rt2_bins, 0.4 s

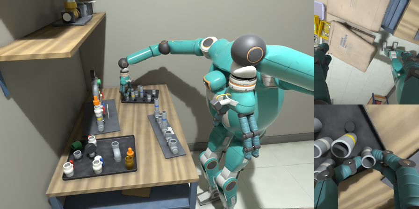R 491 -550 51, 1 0 -100, 81 59 1, 13, tips 0 -15 144, 12 16 146, -12 15 146. L 428 467 377, 0 0 -100, 0 -100 0, 126, tips 0 75 145, 12 -74 147, -12 -74 147. Base. Camera 782 833 745, -31 -82 -49, -93 37 -3

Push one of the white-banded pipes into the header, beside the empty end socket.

0 127 130 158 128 128 128 255 128 128 128 128 128 128 128 128 128 128 128 128 128 128 128 0 128 128 128 128 128 128 128 128 128 128 128 128
